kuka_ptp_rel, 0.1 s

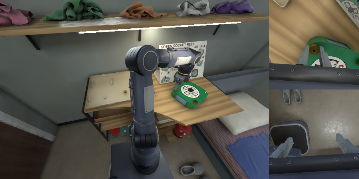R joints -12 -5 -24 109 -23 72 -5, 328 -348 842, 0 0 -100, 0 -100 0, 110. L joints 80 6 58 91 -24 78 110, 357 449 863, 0 0 -100, 79 62 0, 24. Torso joints 295. Base. Head 78 47. Camera -13 78 1309, 14 67 -73, 98 -20 0

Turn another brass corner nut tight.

L: PTP_REL {A1 0.38, A2 0.08, A3 0.48, A4 -0.01, A5 -0.11, A6 0.05, A7 -9.40}
L: GRIP(0.3)
